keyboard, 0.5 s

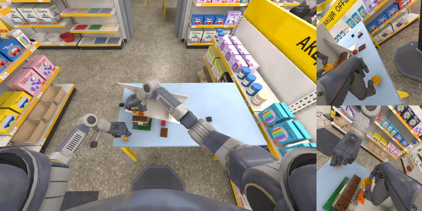R -145 608 371, 0 100 0, -100 0 8, 8, tips 18 30 107, 18 62 108, 6 45 63, -10 43 56, -22 42 51. L -214 695 237, 0 100 0, -99 0 -12, 13, tips 17 -27 106, 17 -67 108, 6 -44 74, -10 -41 66, -22 -39 60. Base. Head 0 56. Camera 1512, 0 83 56, 100 0 0

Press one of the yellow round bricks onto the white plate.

R> d1 f11 w2 q1 x8
